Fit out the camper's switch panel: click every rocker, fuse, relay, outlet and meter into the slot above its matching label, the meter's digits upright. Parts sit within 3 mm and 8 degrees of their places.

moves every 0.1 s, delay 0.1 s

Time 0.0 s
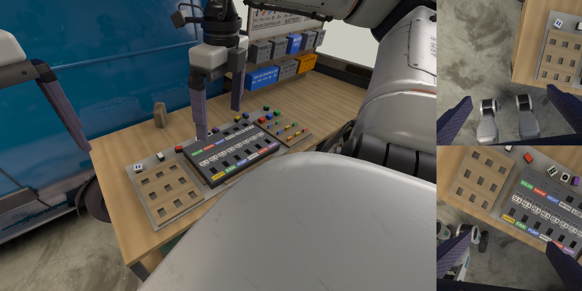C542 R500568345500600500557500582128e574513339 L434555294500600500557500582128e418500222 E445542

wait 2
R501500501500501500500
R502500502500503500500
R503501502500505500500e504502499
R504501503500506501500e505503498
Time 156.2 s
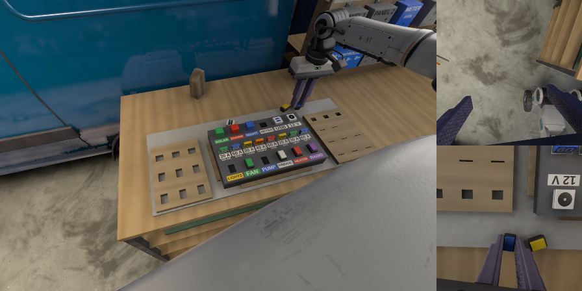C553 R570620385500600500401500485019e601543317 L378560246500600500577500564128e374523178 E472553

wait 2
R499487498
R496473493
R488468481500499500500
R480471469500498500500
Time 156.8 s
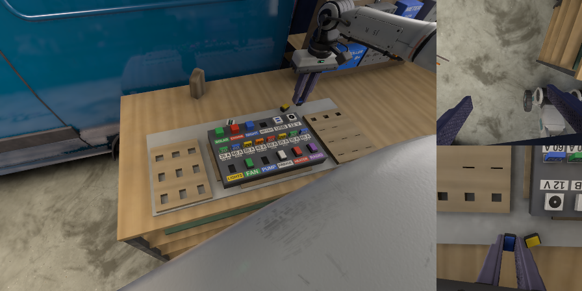C553 R567611381500600501401500484019e604540315 L378560246500600500577500564128e374523177 E472553

R476480460499497500500
R473489456499497501500
R471495454499498501500
R471499454498498500500
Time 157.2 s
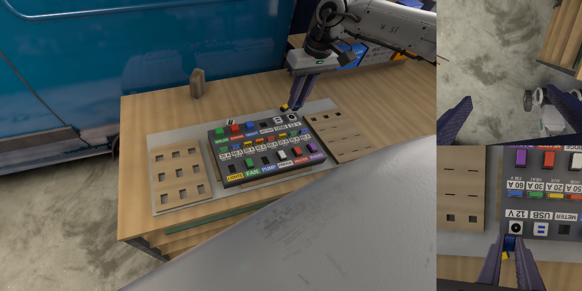C553 R556604362500600501402500480019e610538309 L378559246500600500577500564128e374523178 E472553

R472501454498497500500
R471501454499497501500
R471500453499497501500
R471501454499498500500
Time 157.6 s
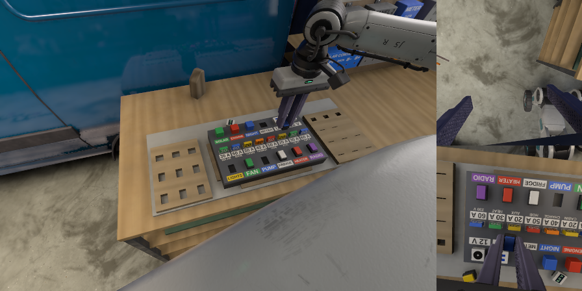C553 R543604342500600501403500476019e611538308 L378559246500600500577500564128e374523178 E472553

R472503455499498500500
R474505458499497500500e489502511
R481508469
R488510482
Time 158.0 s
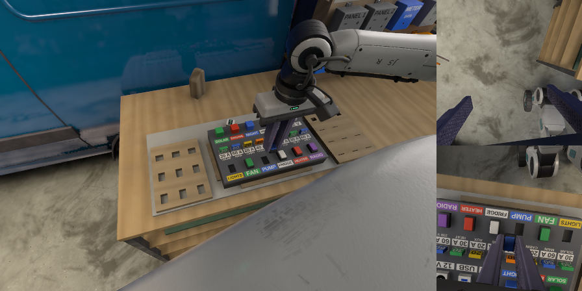C553 R533606324501600501404501473019e607539313 L378559246500600500577500564128e374523178 E472553

R495508491
hold
hold
R500500501
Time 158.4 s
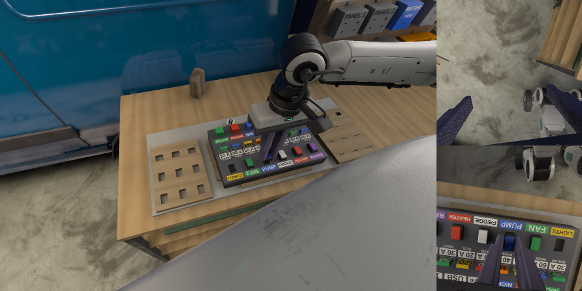C553 R531608322500600500404500473019e606540313 L378559246500600500577500564128e374523178 E472553

hold
hold
R499503500500499500500
R499507500
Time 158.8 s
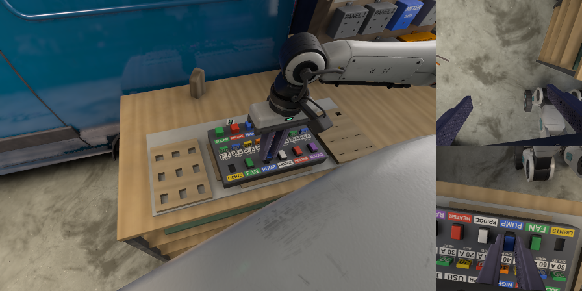C553 R531609322500600500404500473019e606540313 L378559246500600500577500564128e374523178 E472553

R500509500
R501508500
R500508500
R500510500
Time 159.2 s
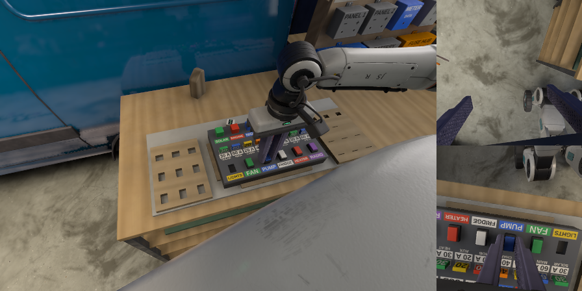C553 R531612322500600500404500472019e606541313 L378559246500600500577500564128e374523178 E472553

R500513500
R500516500
R500516500
hold
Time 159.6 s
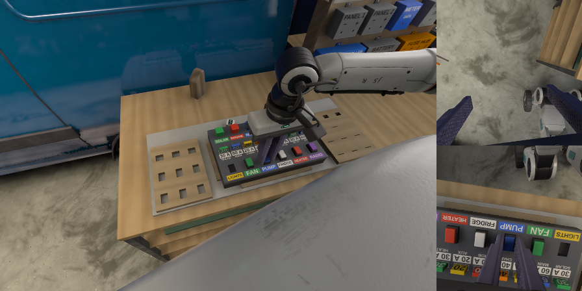C553 R531613323501600500404501472019e605542314 L378559246500600500577500564128e374523178 E472553

hold
R500506500
R500500500
R500498500
hold
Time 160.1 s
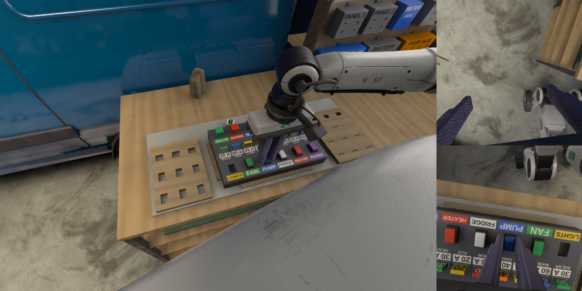C553 R531613322501600500404501472019e606542313 L378559246500600500577500564128e374523178 E472554

hold
hold
R500498500500500501513
hold
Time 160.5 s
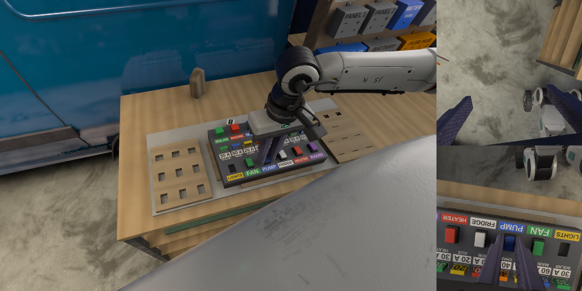C553 R531613322500600500404500472019e606542313 L378559246500600500577500564128e374523178 E472553

R500498500500500500500
hold
hold
hold
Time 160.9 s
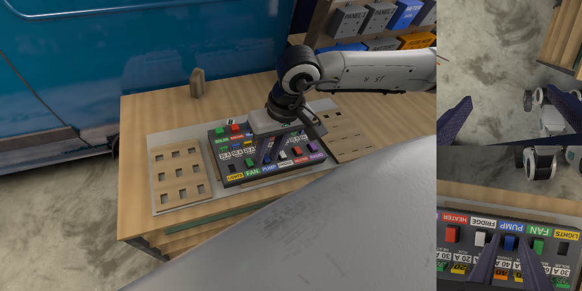C553 R531613322500600500404500472032e606542313 L378559246500600500577500564128e374523178 E472553

R500499500
R498490503500501500500
R495480509500503500508
R487481523500508500500
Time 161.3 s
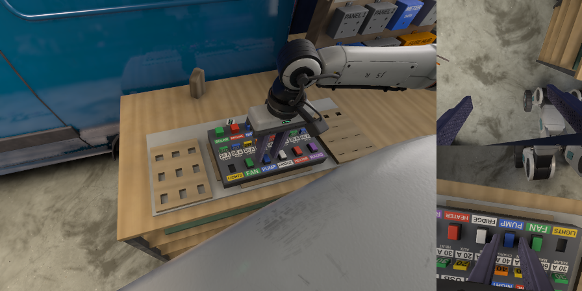C553 R530608324500600500403500474032e605541314 L378559246500600500577500564128e374523178 E472553

R480488535500512500500
R476495541500513500500
R476499543500514500500e470500519
R476500544500514500500e468499518
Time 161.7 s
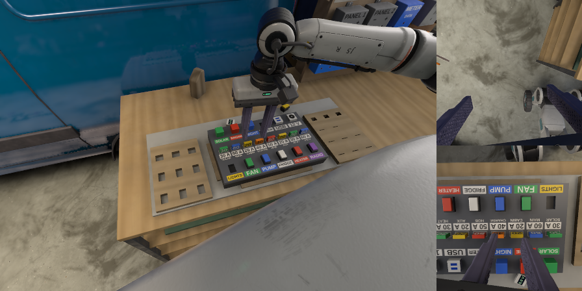C553 R521605341500600499400500494040e593542322 L378559246500600500577500564128e374523178 E472553

R476501544501514500500e467502516
R477506541501514500500
R479511536501512500500
R487516524502508500500
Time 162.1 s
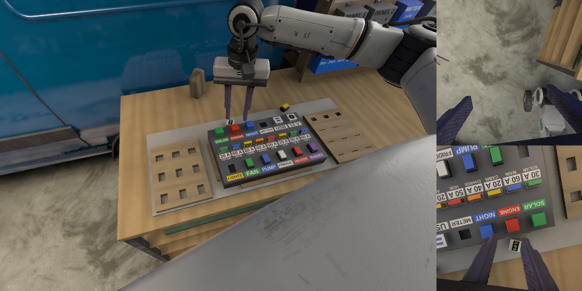C553 R510608360501600499401501516040e578543328 L378559246500600500577500564128e374523178 E472553

R495518511
R499512504501501501500
hold
hold
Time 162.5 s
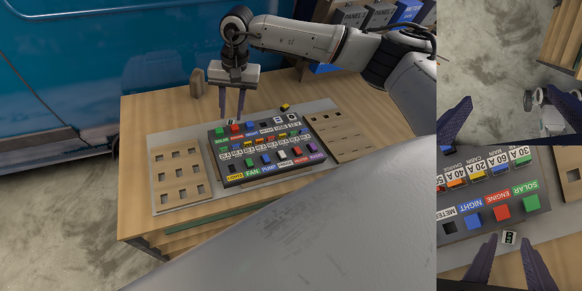C553 R509612362500600500402500518040e576545329 L378559246500600500577500564128e374523178 E472553

hold
R500511500
R500521500
R500519499
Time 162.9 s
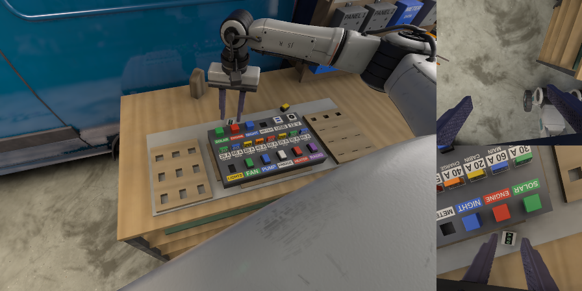C553 R509617362500600500402500518040e576547328 L378559246500600500577500564128e374523178 E472553

R500512500
R500506500
hold
hold
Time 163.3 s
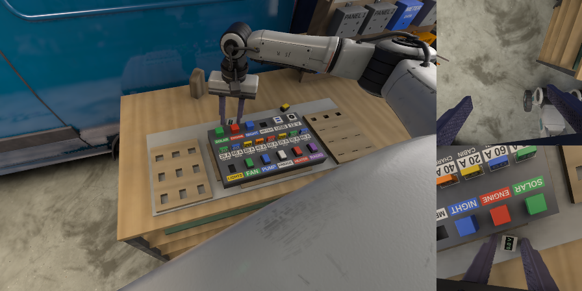C553 R509620362500600500402500518040e576548328 L378559246500600500577500564128e374523178 E472553

R500500500500500500460
hold
hold
hold
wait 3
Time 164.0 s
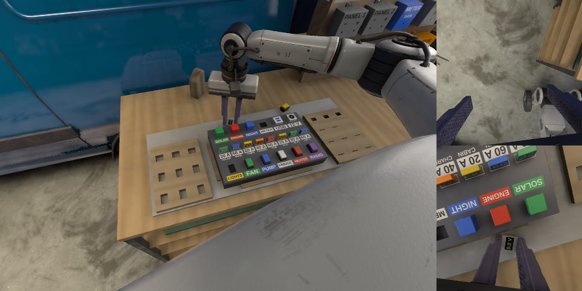C553 R509620362500600500402500518024e576548328 L378559246500600500577500564128e374523178 E472553

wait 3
R501486499500499500500
R501472499500497500500
R504465499500492500500
R507466499500487499500
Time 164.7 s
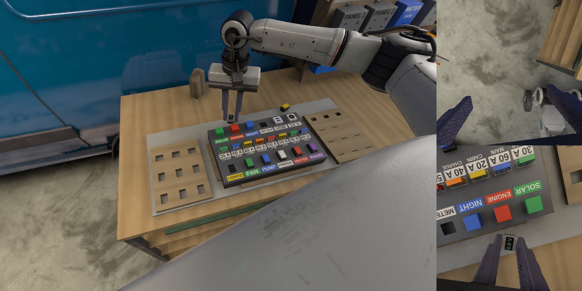C553 R510610362500600500401499512024e577545329 L378559246500600500577500564128e374523178 E472553

R508476498500483499500
R508488498499482500500
R508495498499482500500
R508499498500482500500
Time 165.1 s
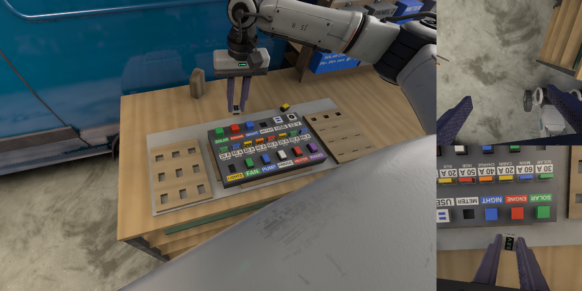C553 R513603361500600500401500485024e580542328 L378559246500600500577500564128e374523178 E472553

R507500498500482500500
R508500498500482500500
R508500498500482500500
R508500498500482500500
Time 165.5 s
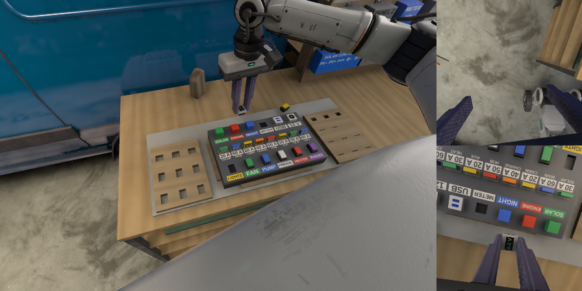C553 R517603360500600500409500458024e584541327 L378559246500600500577500564128e374523178 E472553

R508500498500482500500
R508500498500482500500
R508500498499482500500
R508500498499482500500
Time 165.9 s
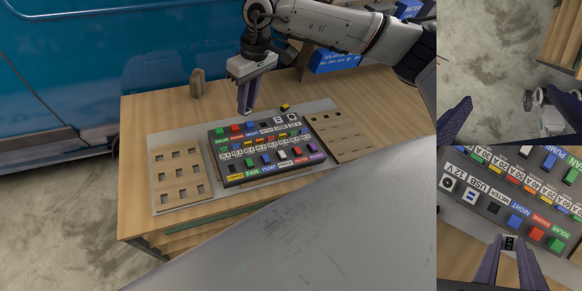C553 R520603359500600500425500434024e587541325 L378559246500600500577500564128e374523178 E472553

R508500498500482500500
R508500498500482500500
R508500498500482500500
R508500498500482500500
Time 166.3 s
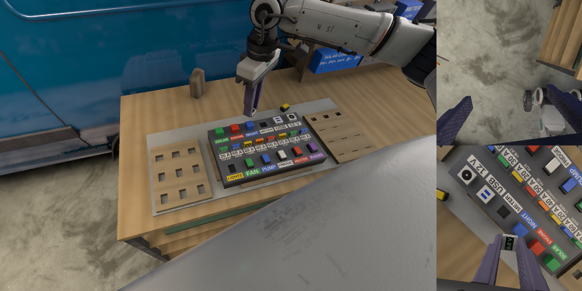C553 R524603358500600500447500415024e590541324 L378559246500600500577500564128e374523178 E472553

R508500498500482500500
R507500498500482500500
R508500498500482500500
R508500498500482500500
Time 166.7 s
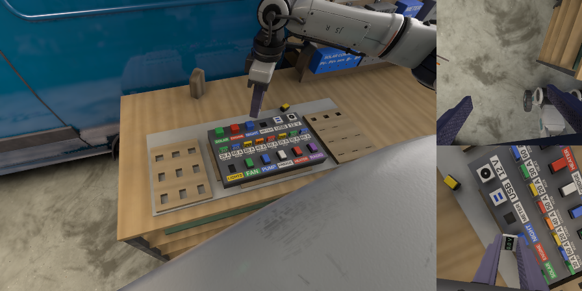C553 R527603357500600500472500404024e594540322 L378559246500600500577500564128e374523178 E472553

R508500498500482500500
R508500498500482500500e507496496
R508500497499481500500e507496496
R508501498500482500500e505497497
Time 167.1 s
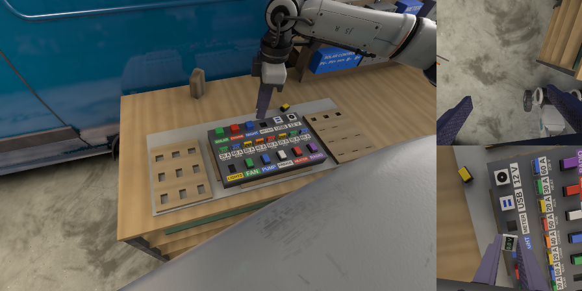C553 R531603356500600500501500400024e597539320 L378559246500600500577500564128e374523178 E472553

R508504498500483500500
R507506498500483500500
R505512498500488500500
R503515499500493500500
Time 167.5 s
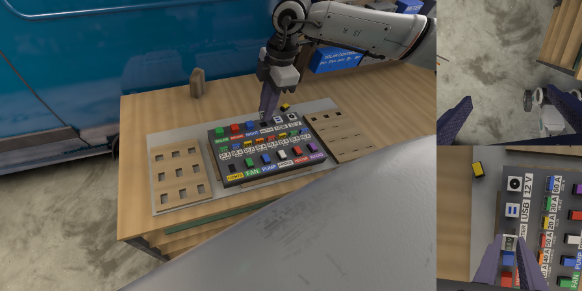C553 R534606355500600500524500403024e599539318 L378559246500600500577500564128e374523178 E472553

R502510500
R501503500500499500500
hold
R500500500
hold
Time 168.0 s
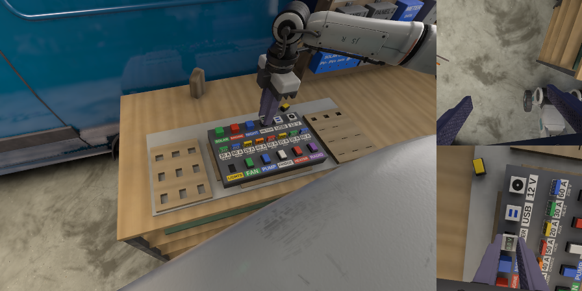C553 R534608355500600500528500404024e600540318 L378559246500600500577500564128e374523178 E472553

R500503500
R500507500
R500509500
R500508500
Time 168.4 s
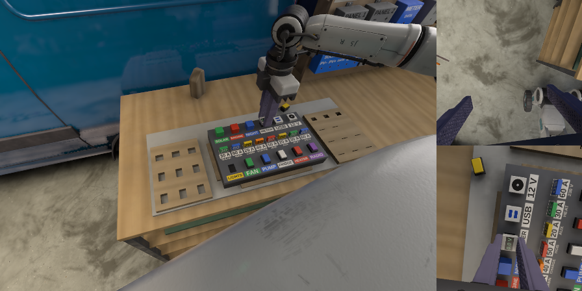C553 R535611355500600500527500404024e600541318 L378559246500600500577500564128e374523178 E472553

R500505500
R500503500
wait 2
R500506500
R500510500
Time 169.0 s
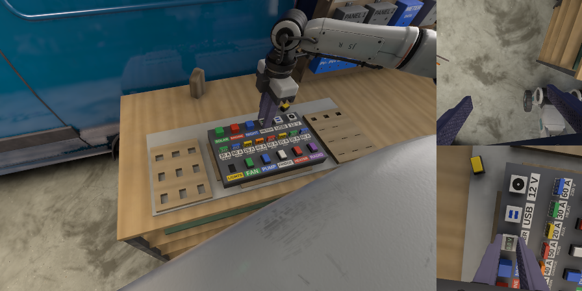C553 R534611355500600500527500404024e600541318 L378559246500600500577500564128e374523178 E472553

R500515500
R500520500
R500519500
hold
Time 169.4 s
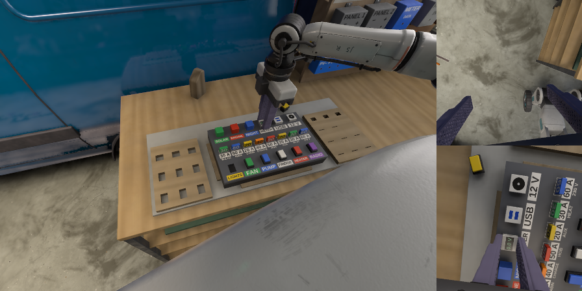C553 R534613356500600500527500404025e599542319 L378559246500600500577500564128e374523178 E472553

hold
R500508500
R500500500
R500498500
